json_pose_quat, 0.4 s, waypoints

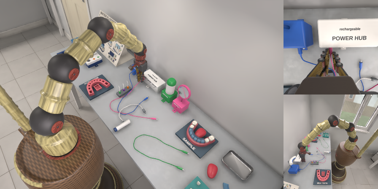R 721 62 48, 5 -1 -100, -19 -98 0, 11. Base. Camera -62 -552 1066, 51 39 -77, 63 -78 2
{"arm": {"position": [0.721, 0.062, 0.048], "rotation": [0.001, 0.995, -0.096, 0.026], "gripper": 0.011}, "base": [0.000, 0.000, 0.000]}

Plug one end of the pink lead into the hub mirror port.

{"arm": {"position": [0.742, 0.059, 0.054], "rotation": [0.003, 0.994, -0.095, 0.047], "gripper": 0.000}}
